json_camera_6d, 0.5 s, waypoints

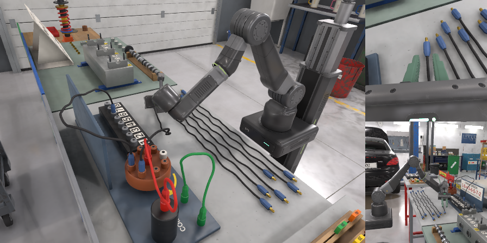R -117 -77 1052, -27 2 96, 96 -11 27, 23. Base. Camera 590, 6 -82 -57
{"arm": {"position": [-0.117, -0.077, 1.052], "rotation": [-0.110, -0.994, -0.006, 0.958, -0.107, 0.267], "gripper": 0.023}, "base": [0.000, 0.000, 0.000]}

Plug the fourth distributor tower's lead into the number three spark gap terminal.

{"arm": {"position": [-0.131, -0.077, 1.108], "rotation": [-0.091, -0.994, -0.053, 0.960, -0.101, 0.260], "gripper": 0.023}, "base": [0.000, 0.000, 0.000]}
